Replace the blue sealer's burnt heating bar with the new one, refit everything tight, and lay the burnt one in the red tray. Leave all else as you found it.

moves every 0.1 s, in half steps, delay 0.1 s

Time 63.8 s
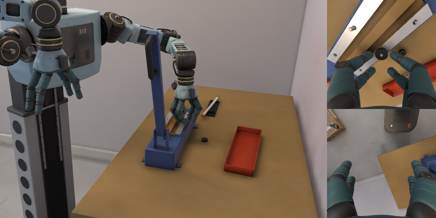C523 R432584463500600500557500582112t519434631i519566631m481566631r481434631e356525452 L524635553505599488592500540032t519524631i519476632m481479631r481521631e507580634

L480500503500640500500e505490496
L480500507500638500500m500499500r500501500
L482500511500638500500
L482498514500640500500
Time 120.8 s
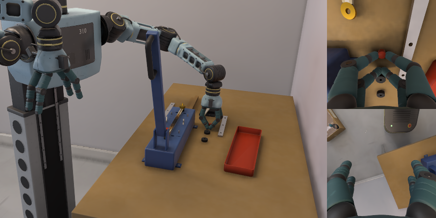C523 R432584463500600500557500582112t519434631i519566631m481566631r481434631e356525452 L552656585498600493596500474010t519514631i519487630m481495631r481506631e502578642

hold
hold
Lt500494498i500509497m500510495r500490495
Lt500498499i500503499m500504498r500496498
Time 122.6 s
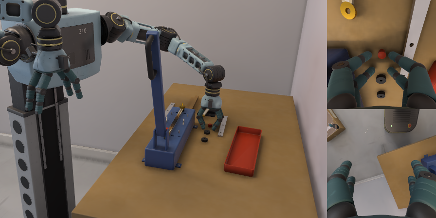C523 R432584463500600500557500582112t519434631i519566631m481566631r481434631e356525452 L552657586498600493596500474031t519521631i519474631m481479632r481521631e502578642

L497470500i500502500m500501499
L497442500i500503500m500500499
L497416498
L493392492
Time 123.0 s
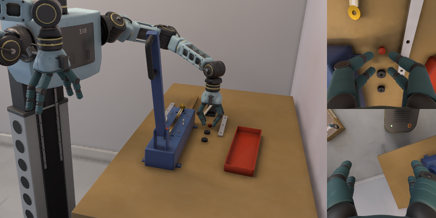C523 R432584463500600500557500582112t519434631i519566631m481566631r481434631e356525452 L552650586499600493597500474027t519521631i519477631m481479631r481521631e502577643

L484382481
L468388459
L450404436
L432434413
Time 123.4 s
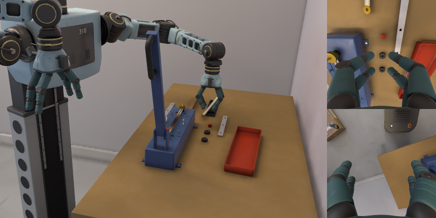C523 R432584463500600500557500582112t519434631i519566631m481566631r481434631e356525452 L549631581499600493597499474026t519521631i519479631m481479631r481521631e501572645

L421462398
L413484389
L412494386
L411498385e533532420
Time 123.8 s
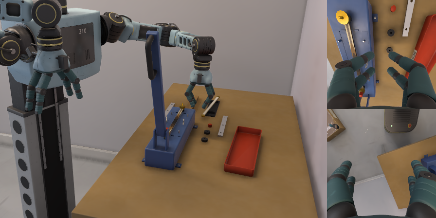C523 R432584463500600500557500582112t519434631i519566631m481566631r481434631e356525452 L535624563499600494597499474026t519521631i519479631m481479631r481521631e505574639

L411498385499500502500
L409498387
L409500387
L413506389
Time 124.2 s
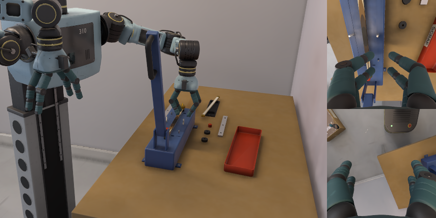C523 R432584463500600500557500582112t519434631i519566631m481566631r481434631e356525452 L520624543499600494597500474026t519521631i519479631m481479631r481521631e511580624

L418512395
L434526417
L453538443
L472540470
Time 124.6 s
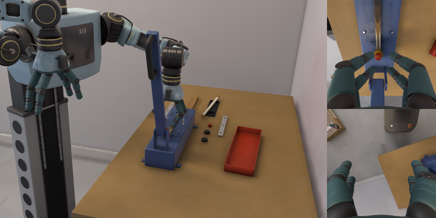C523 R432584462500600500557500582112t519434631i519566631m481566631r481434631e356525452 L507627525498600494597500474026t519521631i519479631m481479631r481521631e513586605

L487534488
L496520499
hold
L500502503
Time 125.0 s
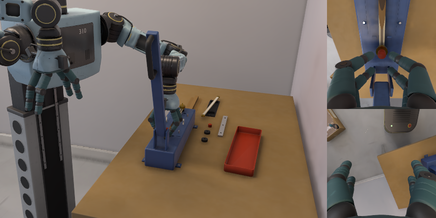C523 R432584463500600500557500583112t519434631i519566631m481566631r481434631e356525452 L505633522498600494597500474026t519521631i519479631m481479631r481521631e512589601

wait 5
L499498504
hold
hold
hold
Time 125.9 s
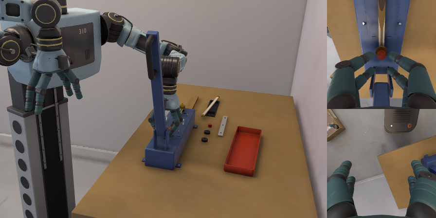C523 R432584463500600500557500582112t519434631i519566631m481566631r481434631e356525452 L505633523498600493596500474026t519521631i519479631m481479631r481521631e512589602

L499500502t500496500i500504500m500504500r500494499
L498500499
Lt500496501r500495500
Lt500496500i500504500m500504500r500496500
Lt500495500i500504500m500504500r500496500
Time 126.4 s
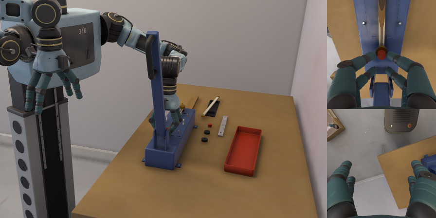C523 R432584463500600500557500582112t519434631i519566631m481566631r481434631e356525452 L505633522498600493597500474020t519518631i519482631m481482631r481516631e512589602

Lt500495500i500504500m500504500r500495500
Lt500499500i500504500m500504500r500495500
Lt500501499i500499500m500504500r500496500
Lt500501499m500504500r500495500
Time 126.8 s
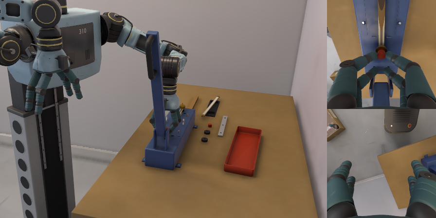C523 R432584463500600500557500582112t519434631i519566631m481566631r481434631e356525452 L505633522498600493596500474013t519514632i519485631m481486631r481511631e512589602

Lm500504501r500495500
Lm500504500
Lm500504500r500497500
L499496502r500499500
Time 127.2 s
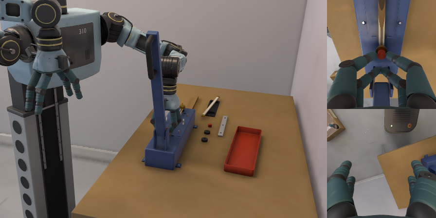C523 R432584463500600500557500582112t519434631i519566631m481566631r481434631e356525452 L505633522498600493596500474015t519515631i519484631m481491631r481506631e512589602

L499494502t500494498i500509497m500509496r500491496
L499490502t500488495i500518492m500517490r500482490
L499490502t500485493i500523489m500523486r500477485
L499488502m500522487r500478486
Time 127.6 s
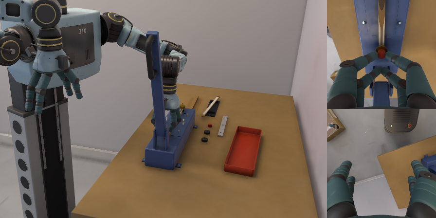C523 R432584463500600500557500582112t519434631i519566631m481566631r481434631e356525452 L505632522498600493597500474011t519513630i519486630m481493630r481504631e512589601

L498490503
Lt500487495r500478487
hold
hold
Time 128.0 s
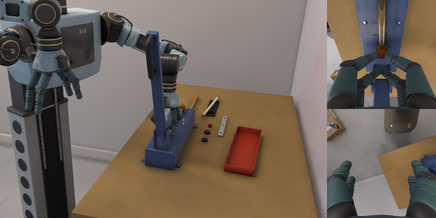C523 R432584463500600500557500583112t519434631i519566631m481566631r481434631e356525452 L505631522498600493596500474009t519512630i519487630m481494630r481504630e512588601

L502488501t500488495i500520491m500520489r500480488
L507476500t500490496i500517493m500518491r500482490
L529466494t500491497i500516494m500516492r500484491
L558468488t500492497i500515494m500515493r500485492
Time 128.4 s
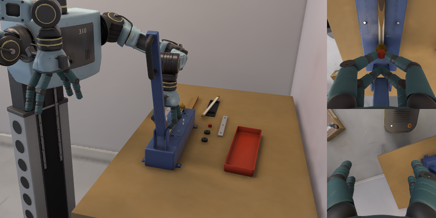C523 R432584463500600500557500582112t519434631i519566631m481566631r481434631e356525452 L505629522498600493596500474010t519513630i519487630m481494630r481504630e512587601

L591484480i500514494m500514493r500486493
L611506474t500492497i500513494
L611542474t500493497i500512495m500513494r500487493
L597576479
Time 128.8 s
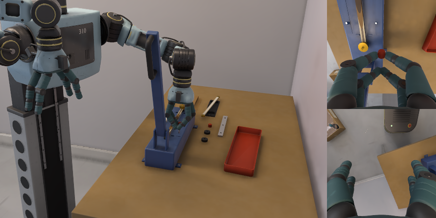C523 R432584463500600500557500582112t519434631i519566631m481566631r481434631e356525452 L519626519497600494596501474010t519513630i519487630m481493630r481504631e513584598

L567606487
L538622496
L516616499t500493498m500512494r500488494
L505598504i500511495
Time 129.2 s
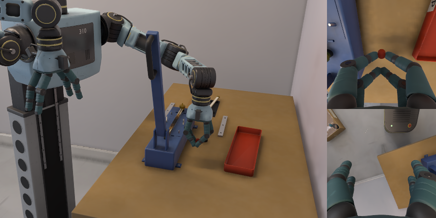C523 R432584463500600500557500582112t519434631i519566631m481566631r481434631e356525452 L532642515497600494596501474010t519513630i519487630m481493631r481504631e512587593

L499566502
L499540502i500511496
L499518502
hold
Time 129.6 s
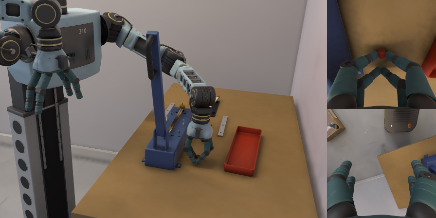C523 R432584463500600500557500583112t519434631i519566631m481566631r481434631e356525452 L533656516498600494596500474010t519513630i519487630m481493631r481504631e509592591

hold
hold
Lt500495498i500509497m500509496r500491496
Lt500498500i500503499m500503499r500497499
Lt500501500i500499500m500499500r500501500
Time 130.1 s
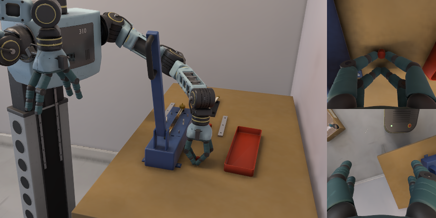C523 R432584463500600500557500582112t519434631i519566631m481566631r481434631e356525452 L533657516498600493596500474011t519513630i519486630m481493631r481504631e509592591

Lt500503500i500497500m500497500r500503500
Lt500505500i500495500m500495500r500505500
Lt500513500i500487500m500485500r500518500
Lt500509500i500489500m500486500
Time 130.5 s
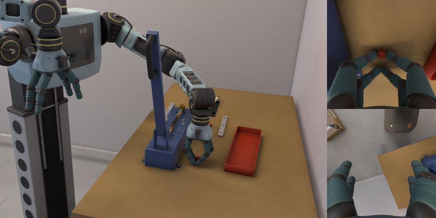C523 R432584463500600500557500582112t519434631i519566631m481566631r481434631e356525452 L533656516498600493596500474017t519516631i519483631m481490631r481507631e509592591

Lt500507500m500489500
Lt500501500i500497500
Lt500499500i500502500
hold
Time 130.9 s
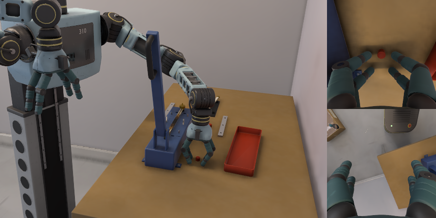C523 R432584463500600500557500582112t519434631i519566631m481566631r481434631e356525452 L533657516498600493596500474037t519526631i519473631m481476631r481524631e509592591

Lt500498500i500504500m500504499r500496499
Lt500495498i500508498m500510497r500491497
Lt500493498i500510497m500511497r500489497
Lt500501501i500498501m500496501r500504501
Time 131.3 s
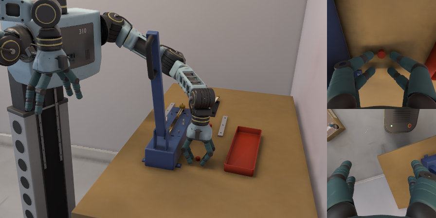C523 R432584463500600500557500582112t519434631i519566631m481566631r481434631e356525452 L533657516498600493596500474027t519522630i519479630m481481630r481519630e509592591

hold
L499496502i500494502
L499488502
L499474502t500501500
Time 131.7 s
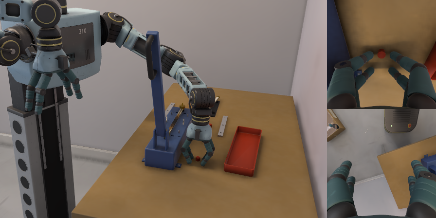C523 R432584463500600500557500582112t519434631i519566631m481566631r481434631e356525452 L533656516498600493596500474031t519524631i519476631m481476631r481524631e509592591

L499450502
L498426503500502500500
L495404504500510500500
L490392507502522501500
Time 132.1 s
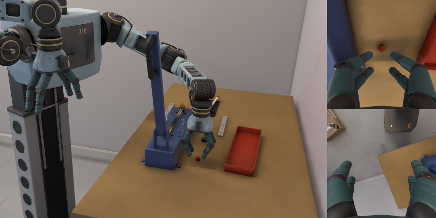C523 R432584463500600500557500582112t519434631i519566631m481566631r481434631e356525452 L533647516498600493596500473032t519524631i519476631m481476631r481524631e511590592

L482396514506550499500
L471408519507578498500
L458430524508602496500
L447448528508614493500
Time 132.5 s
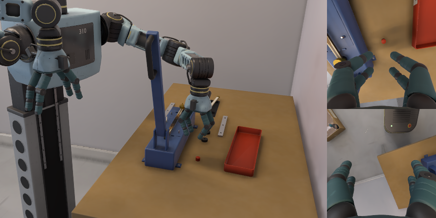C523 R432584463500600500557500582112t519434631i519566631m481566631r481434631e356525452 L529630518498600496583499444032t519524631i519476631m481476631r481524631e514583594

L438470531506620492500
L431490534506620492500
L430514531504618491500
L436532527504608491500
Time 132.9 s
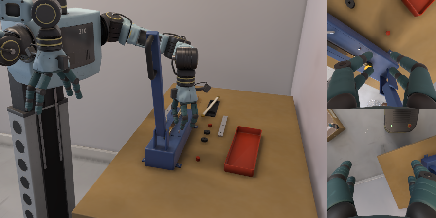C523 R432584463500600500557500582112t519434631i519566631m481566631r481434631e356525452 L519625523503600500526499403032t519524631i519476631m481476631r481524631e515579598

L450544518502586494500
L466548512501558496500
L482542507498532499500
L492532504500514500500
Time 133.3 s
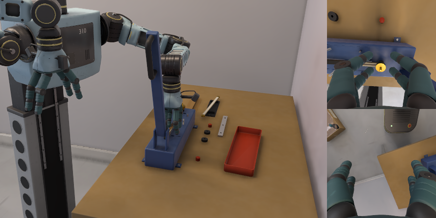C523 R432584463500600500557500582112t519434631i519566631m481566631r481434631e356525452 L511632526507600499477500403032t519524631i519476631m481476631r481524631e515581602

L496518502
L498508503
hold
hold
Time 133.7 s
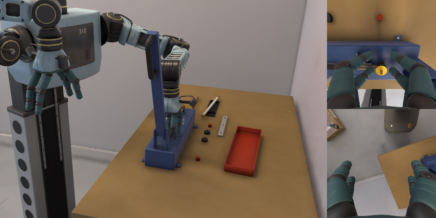C523 R432584463500600500557500582112t519434631i519566631m481566631r481434631e356525452 L510636526506600499473500404032t519524631i519476631m481476631r481524631e514582603

hold
Lm500508500r500492500
Lm500511500r500489500
Lr500491500
Lm500507500r500491499
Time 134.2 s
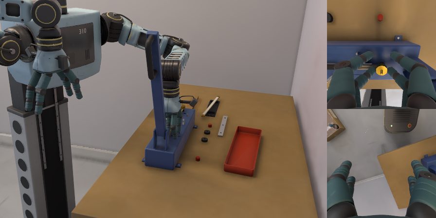C523 R432584463500600500557500582112t519434631i519566631m481566631r481434631e356525452 L510636526506600499474500404032t519524631i519476631m481481632r481520632e514582603

Lm500511498r500487497
Lm500515496r500486497
Lm500517495
Lm500518493
hold
Lm500518493
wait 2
L500502507498452499500
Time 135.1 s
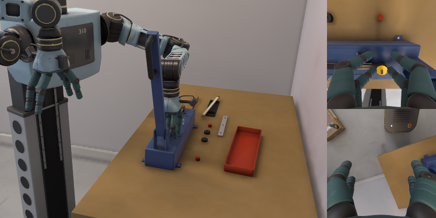C523 R432584463500600500557500583112t519434631i519566631m481566631r481434631e356525452 L510635526506600499474500404032t519524631i519476631m481483632r481519633e514582603

L499502514498404499500
L496502519500368500500
L493502520500358500500
L489502519500356500500
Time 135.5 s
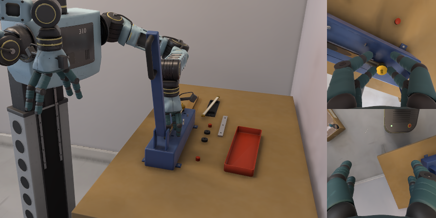C523 R432584463500600500557500583112t519434631i519566631m481566631r481434631e356525452 L510636528506600502528500404032t519524631i519476631m481483632r481519633e514584604

L485502517501356498500
L482502514502356501500
L480502510502354501500
L478502506502354501500e495512496
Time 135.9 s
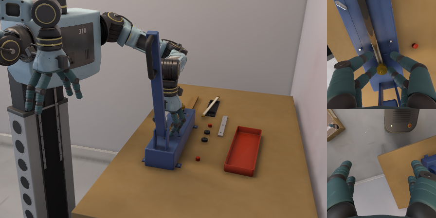C523 R432584463500600500557500582112t519434631i519566631m481566631r481434631e356525452 L508635531503600506591500459032t519524631i519476631m481483632r481519633e512588604

L479502502502356501500e496508495
L480502497502356501500
L480502493500356500500
L483502490500356500500
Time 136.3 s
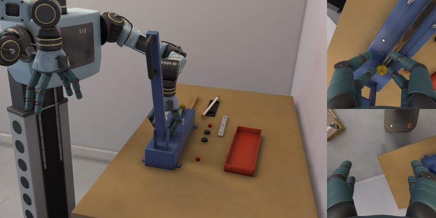C523 R432584463500600500557500582112t519434631i519566631m481566631r481434631e356525452 L504635531497600506590500543032t519524631i519476631m481483632r481519633e511590603

L484502488500364500500
L489502492502404501500
L495502496500450503500
hold
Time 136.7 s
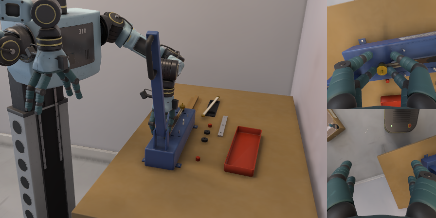C523 R432584462500600500557500582112t519434631i519566631m481566631r481434631e356525452 L502635528494600503540500592032t519524631i519476631m481483632r481519633e509594602

L498502503
L498502503500498500500
hold
hold
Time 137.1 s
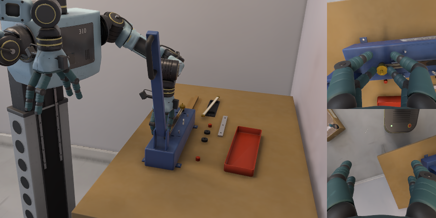C523 R432584462500600500557500583112t519434631i519566631m481566631r481434631e356525452 L502635528494600502536500593032t519524631i519476631m481483632r481519633e509595602

L498498503m500502499r500490497
L498496506500508500500m500501500r500496499
L503496510500548500500t500501500i500499500m500499500r500501500
L507498515500594500500t500504500i500496500m500498500r500504500
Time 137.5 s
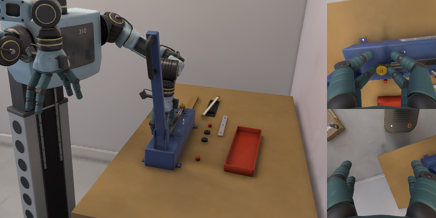C523 R432584463500600500557500583112t519434631i519566631m481566631r481434631e356525452 L502635529494600503539500592032t519524631i519476631m481481633r481519633e509595602

L511498515500626500500m500497499r500505500e518466506
L515498513500638500500t500501500i500499500m500498499e522454507
L519498511500642500500t500498500i500501500m500493499r500508499e520454503
L521498508500642500500m500495499r500505498
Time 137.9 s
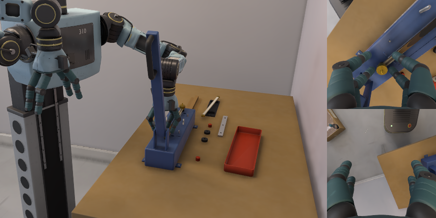C523 R432584463500600500557500582112t519434631i519566631m481566631r481434631e356525452 L504635531497600506591500542038t519527631i519473631m481478632r481524633e511590603

L520498503500642500500r500502498
L520500497500642500500r500499499
L519498491500644500500r500498499
L515500489500644500500
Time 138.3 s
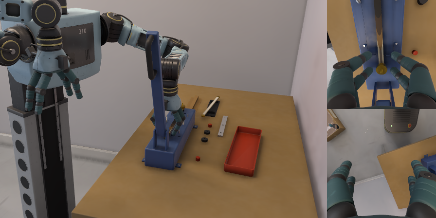C523 R432584463500600500557500582112t519434631i519566631m481566631r481434631e356525452 L508635531503600506591500458035t519526631i519474631m481474631r481527632e514584604

L512500487498644499500m500501500
L509500484498642499500
L504500481498642499500
L501502481498634499500
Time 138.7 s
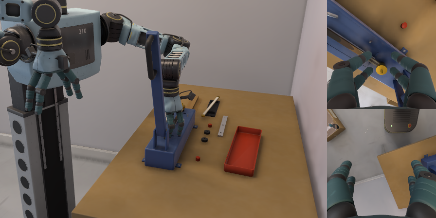C523 R432584463500600500557500582112t519434631i519566631m481566631r481434631e356525452 L510635528506600502526500403035t519526631i519474631m481474631r481526631e515581603

L499502487500594500500
L499500494500548500500
hold
hold
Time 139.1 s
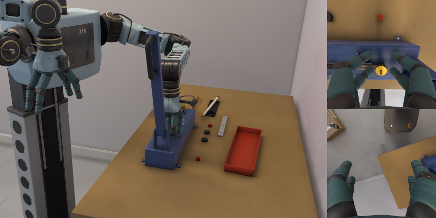C523 R432584463500600500557500582112t519434631i519566631m481566631r481434631e356525452 L510636526506600499474500403035t519526631i519474631m481475631r481526631e515579603

L498500503498500499500
hold
hold
Lm500507500r500493500
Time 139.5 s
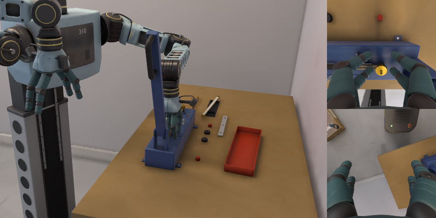C523 R432584463500600500557500582112t519434631i519566631m481566631r481434631e356525452 L510636526507600498474500403035t519526631i519474631m481475631r481526631e515579603

Lm500511500r500489500
Lm500510500r500489500
hold
Lm500509499r500493500
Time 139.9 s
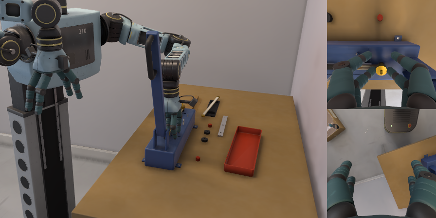C523 R432584463500600500557500582112t519434631i519566631m481566631r481434631e356525452 L510636526507600498474500403035t519526631i519474631m481481632r481518632e515579603

Lm500513497r500489498
Lm500516496r500486497
Lm500518494r500483495
Lm500518493r500482493
Lr500482493
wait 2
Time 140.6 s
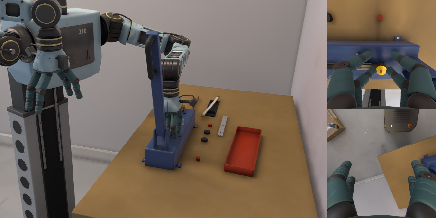C523 R432584463500600500557500582112t519434631i519566631m481566631r481434631e356525452 L510635526507600498474500403035t519526631i519474631m481483633r481517633e515579603

L500500510500452500500
L500500517500404500500
L496500522500368500500
L493500522500358500500
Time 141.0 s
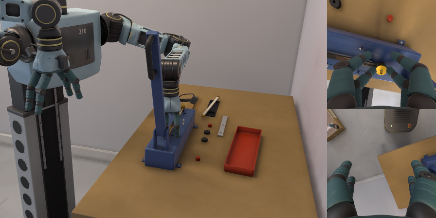C523 R432584462500600500557500582112t519434631i519566631m481566631r481434631e356525452 L510635527507600500508500400035t519526631i519474631m481483633r481517633e515580603

L487500521500356500500
L484500518502356501500
L482500514502356501500
L479500512502356501500
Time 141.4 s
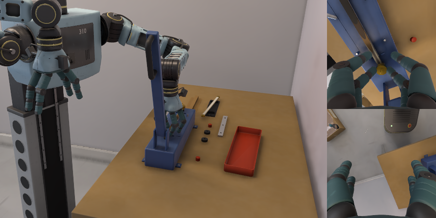C523 R432584463500600500557500582112t519434631i519566631m481566631r481434631e356525452 L508635531504600505582500442035t519526631i519474631m481483633r481518633e514583604

L478500506500356500500
L476500502500356500500e492518497
L478500496502356501500
L479500492502356501500
